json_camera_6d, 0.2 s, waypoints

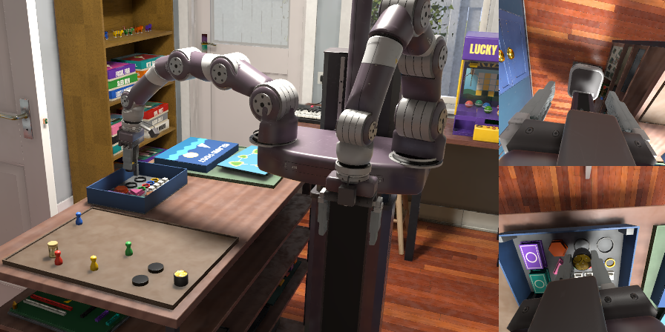R -400 -8 1917, -12 93 36, 25 -32 91, 33. L 202 136 1170, -1 94 34, -92 -15 36, 94. Base. Camera 738, 2 -94 -34
{"right": {"position": [-0.400, -0.008, 1.917], "rotation": [-0.960, -0.198, 0.197, 0.253, -0.322, 0.912], "gripper": 0.033}, "left": {"position": [0.202, 0.136, 1.170], "rotation": [-0.391, 0.309, -0.867, -0.920, -0.146, 0.363], "gripper": 0.094}, "base": [0.000, 0.000, 0.000]}

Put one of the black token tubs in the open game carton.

{"right": {"position": [-0.400, -0.008, 1.916], "rotation": [-0.960, -0.199, 0.196, 0.254, -0.323, 0.912], "gripper": 0.027}, "left": {"position": [0.203, 0.137, 1.169], "rotation": [-0.391, 0.309, -0.867, -0.920, -0.147, 0.363], "gripper": 0.094}, "base": [0.000, 0.000, 0.000]}
